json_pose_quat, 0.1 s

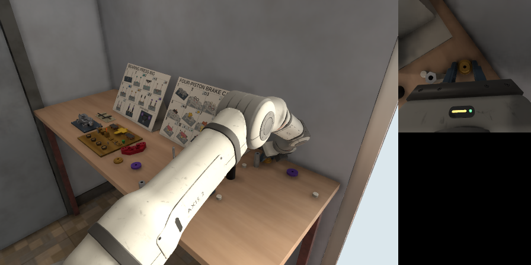R 849 99 17, 34 50 -80, 82 -57 0, 35. Base. Camera 46 -217 571, 68 56 -47, 63 -78 -1
{"arm": {"position": [0.849, 0.099, 0.017], "rotation": [0.148, -0.840, -0.441, -0.280], "gripper": 0.035}, "base": [0.000, 0.000, 0.000]}

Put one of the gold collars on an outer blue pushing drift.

{"arm": {"position": [0.849, 0.099, 0.022], "gripper": 0.030}, "base": [0.000, 0.000, 0.001]}
